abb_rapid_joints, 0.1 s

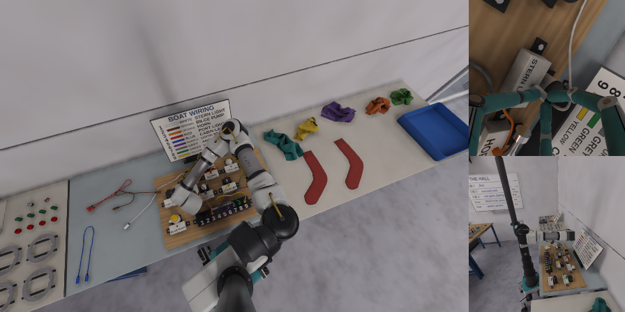R joints 88 19 -116 119 -146 93 -54, 506 -59 65, 70 -18 -69, 67 -18 72, 8, tips 0 -15 200, 7 3 199, -8 3 199. Torso joints 445. Base. Camera 32 -43 1099, 38 -27 -89, -59 -81 0
MoveAbsJ [87.5,19.0,-116.5,118.7,-145.9,92.9,-54.2], vmax, fine, tool0;
g_MoveTo 7.8;
Set_thumb [0.0,-15.3,199.6];
Set_index [6.9,2.8,199.0];
Set_middle [-7.7,2.9,198.6];
Set_torso [445.4];
Set_base [0.0,0.0,0.0];

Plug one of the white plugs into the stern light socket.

MoveAbsJ [87.2,18.9,-116.7,118.4,-146.1,92.7,-54.2], vmax, fine, tool0;
g_MoveTo 0.0;
Set_thumb [0.0,-15.2,199.6];
Set_index [-4.1,-0.1,194.9];
Set_middle [3.2,-0.2,194.6];
Set_base [0.0,-0.1,0.0];
